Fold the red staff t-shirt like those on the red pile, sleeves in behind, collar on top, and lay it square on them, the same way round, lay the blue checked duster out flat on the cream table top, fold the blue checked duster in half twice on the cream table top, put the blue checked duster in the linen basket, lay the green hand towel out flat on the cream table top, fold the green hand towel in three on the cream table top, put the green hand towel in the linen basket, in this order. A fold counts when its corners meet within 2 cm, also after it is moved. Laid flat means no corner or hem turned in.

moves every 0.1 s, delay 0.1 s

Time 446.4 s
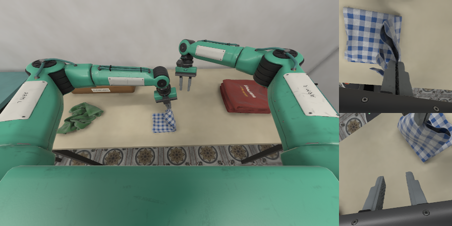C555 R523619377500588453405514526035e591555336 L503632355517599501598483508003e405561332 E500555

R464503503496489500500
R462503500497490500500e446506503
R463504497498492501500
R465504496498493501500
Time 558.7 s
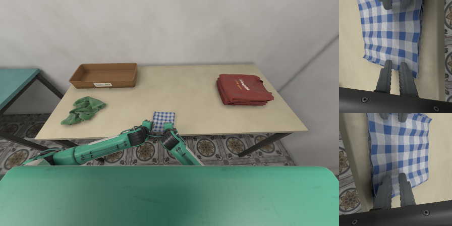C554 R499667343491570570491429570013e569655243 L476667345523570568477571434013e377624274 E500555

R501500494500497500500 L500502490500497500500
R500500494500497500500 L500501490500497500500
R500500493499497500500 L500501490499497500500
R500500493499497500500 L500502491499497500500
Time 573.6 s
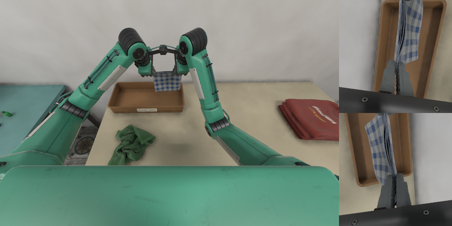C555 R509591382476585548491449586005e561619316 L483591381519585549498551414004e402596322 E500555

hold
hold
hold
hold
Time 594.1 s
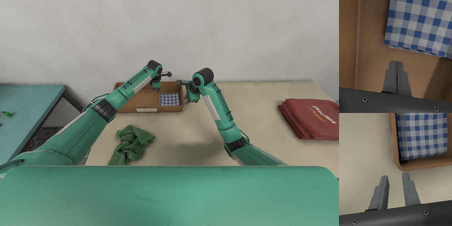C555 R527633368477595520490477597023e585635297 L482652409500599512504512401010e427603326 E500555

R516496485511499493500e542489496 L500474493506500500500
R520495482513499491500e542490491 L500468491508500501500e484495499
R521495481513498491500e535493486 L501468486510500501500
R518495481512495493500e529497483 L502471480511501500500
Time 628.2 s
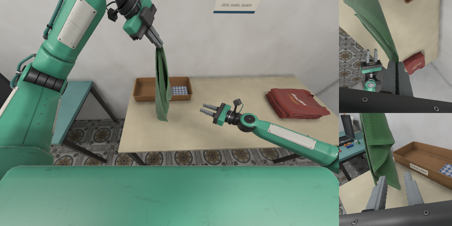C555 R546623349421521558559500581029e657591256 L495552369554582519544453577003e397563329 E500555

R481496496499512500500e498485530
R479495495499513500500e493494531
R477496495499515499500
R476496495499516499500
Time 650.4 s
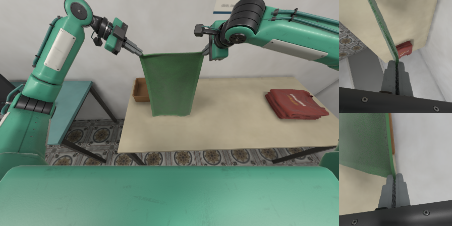C555 R541565379485571569490429570003e636538309 L472565379573566515525453584003e381581314 E500555

B507466500
B509458501
B511451501
B511446500
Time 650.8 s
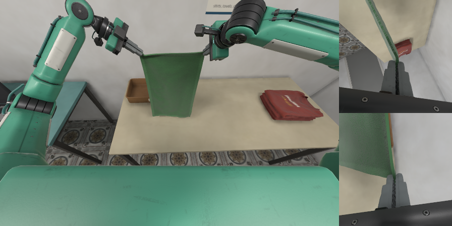C555 R541565380485570569490429570003e634538308 L473565379573567515525453584003e379581314 E500555

B512441500
L501498498 B513437501
B514434501
B515432500
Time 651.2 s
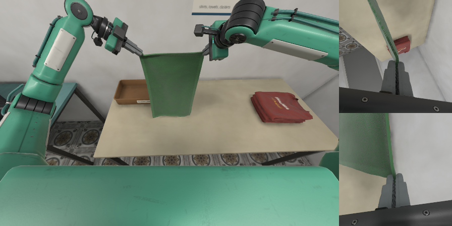C555 R541565379485570569490429570003e633538308 L472565379573567515525453585003e377581314 E500555

B515431500
B515431500
B514432501
B514435501
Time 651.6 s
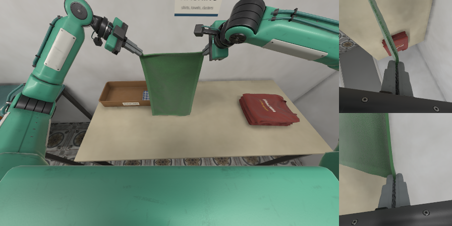C555 R541565379485571569490429570003e632538308 L472565379573567515526453585003e376581313 E500555

B513438500
B512443500
B511448501
B510455500
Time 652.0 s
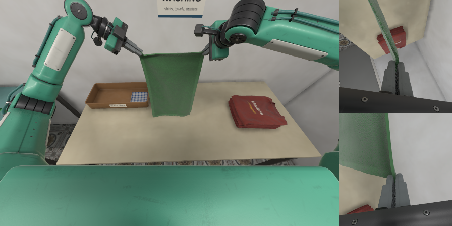C555 R540565379485570569490429570003e632538308 L472565379573567515526453585003e377581314 E500555

B508461500
B506469500
B505476500
B503485500
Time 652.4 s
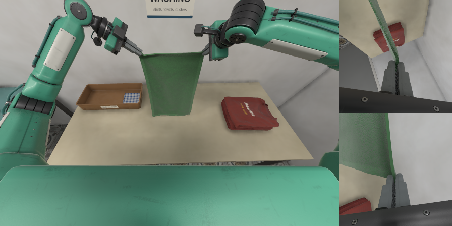C555 R540565379485571569490429570003e634538308 L472565379573567515526453585003e378581314 E500555

hold
hold
hold
hold
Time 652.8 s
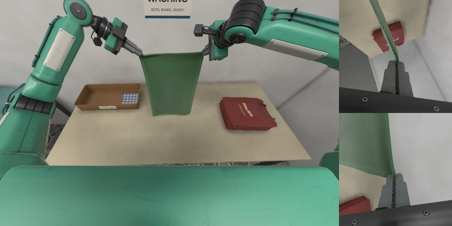C555 R540565379485570569490429570003e636538309 L472565379573567515525453585003e380581314 E500555

hold
hold
R501499505 L500499504500499500500
R497498511 L497498510500498500500
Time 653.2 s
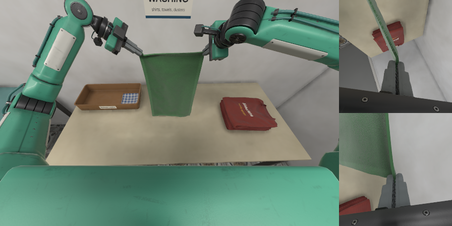C555 R541565380485570569490429570003e636538309 L472565380573567515525453585003e380581314 E500555

R495498517500500499500 L495498516500496500500
R495499522 L494499520500495500500
R496499525500500499500 L494499521501496500500
R496498524 L495498522501496501500
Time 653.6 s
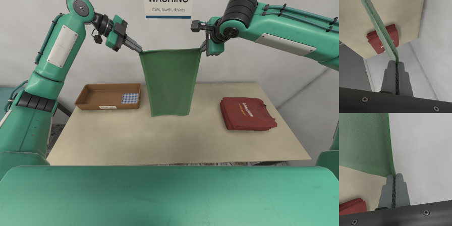C555 R539565388485571569490430570003e633538312 L470565387572567519521453586003e382580316 E500555

R496498523501500499500 L495497522501495501500
R496498523 L495497521500495500500
R496498524500500499500e486499511 L495499521500495500500
R496498524500500499500e485498511 L495499521501495500500
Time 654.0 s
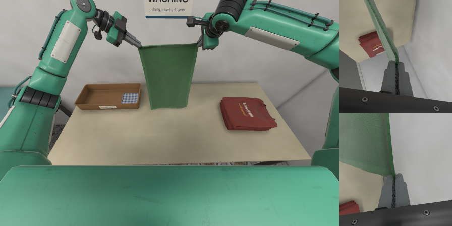C555 R537564399486571569488429570003e627538317 L468564397571567523516453587003e385578319 E500555

R496497524e483499512 L494498522501495501500
R497498524501500499500e484500511 L494498522500496501500
R498498524 L497498522
R499498524 L498498523
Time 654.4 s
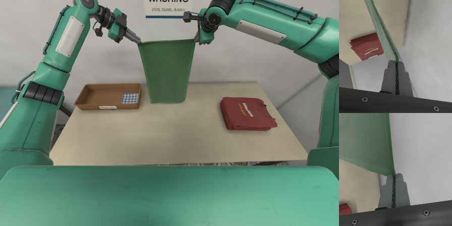C555 R535564409487571569487430570003e621537321 L466564406569567527512453587003e389575322 E500555

R500498524 L499499524501499500500
R500499524 L499499525
R500499524 L499499524
R500498524 L498499524
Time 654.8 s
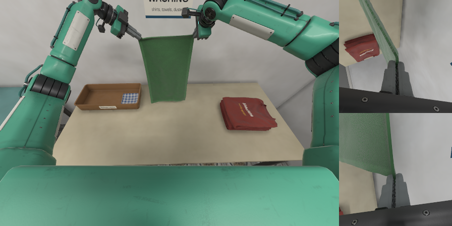C555 R534564422487571569487429570003e615538325 L466564419569567528511452587003e395572326 E500555

R500498524 L498498524
R500498524 L499498524
R500498523e480500509 L499498522
R500499520 L499499520
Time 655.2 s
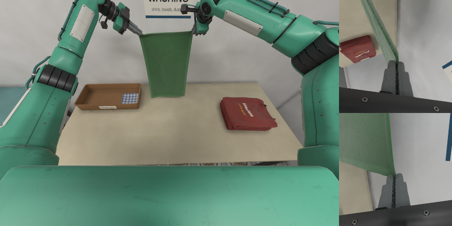C555 R534564433487571569487429570003e608539328 L465564430569567528511452587003e404566331 E500555

R500498515 L499499516
R501498511 L499498511
R501498505
L499498499
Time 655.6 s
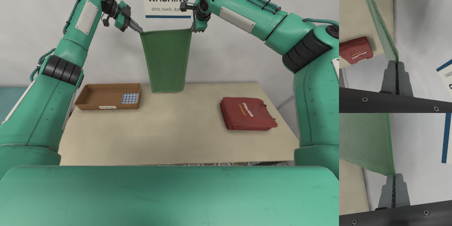C555 R534564440487571570487429570003e602539331 L465564437569567528511452587003e412560334 E500555

hold
hold
R501507497 L500507497
R501515495 L500515494501501500500
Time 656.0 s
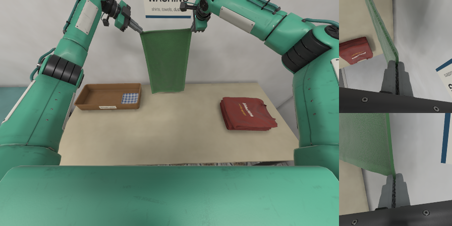C555 R534564440487570570487429569003e602539331 L465564437569567529510452587003e412560334 E500555

R501522489500499500500 L500522488502502501500
R501524483 L500524483502502501500e483522491
R501524477500499500500 L500524477503503501500e480525489
R501523473500499500500 L500522473503503501500e479525487
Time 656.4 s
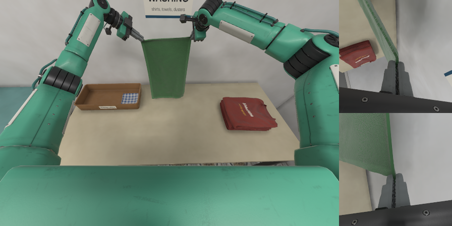C555 R534574435486570570487429569003e606543329 L465574432569567529513450585003e406569331 E500555

R501522472500499500500 L501523472503503502500e481525486
R501522472500499500500 L501522472503503502500e483525485
R502523473500498500500 L501523472503503501500e484524485
R502523474 L501523473502503501500
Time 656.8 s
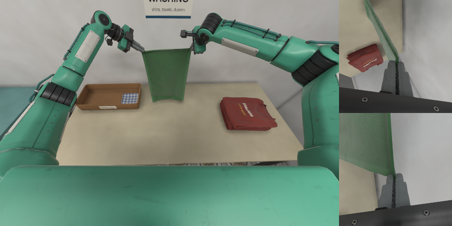C555 R534584424485570570486429568003e614548326 L466584421568567529518446582003e397580325 E500555

R501523474 L501523473503503501500
R501523474500499500500 L500523473503503501500
R501524474500498500500e511509493 L500524473503503501500
R501524474 L501523474503503502500
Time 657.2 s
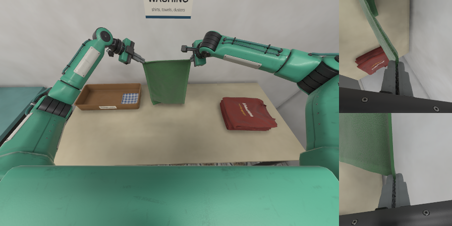C555 R535595413483570570484428568003e621553323 L466595410569567529522443579003e389589317 E500555

R502523474500499499500 L501523474503503502500
R502523474 L501523474503503501500
R502524475500499500500 L501524474503503501500
R501524475500498500500 L500524474503503502500
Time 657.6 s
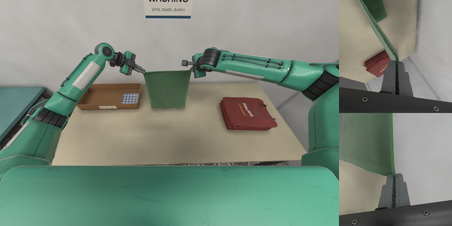C555 R535605403483570570483428568003e626557319 L466605400569567529527440576003e383596309 E500555

R501524474 L501524474503504502500
R501524474500499500500 L501524474503504501500
R501523475500499500500 L501523474503503501500
R501523475500498500500 L500523474503503501500e489507482
